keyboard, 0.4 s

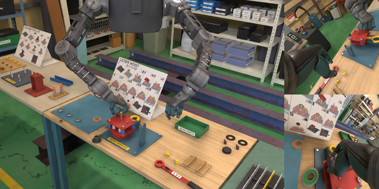R -111 860 1391, 0 100 0, 96 -1 28, 6, tips 18 33 106, 18 64 107, 7 44 74, -10 40 66. L 168 732 1177, 0 100 1, 93 -1 37, 17, tips 15 -25 125, 15 -70 125, 6 -43 74, -10 -40 66. Base. Camera 947, 1 46 89, 100 -2 0

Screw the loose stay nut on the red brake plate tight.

R> e27 x6 thumb 0 5 -2 index 0 -5 -2 middle 0 0 -5 ring 0 0 -4
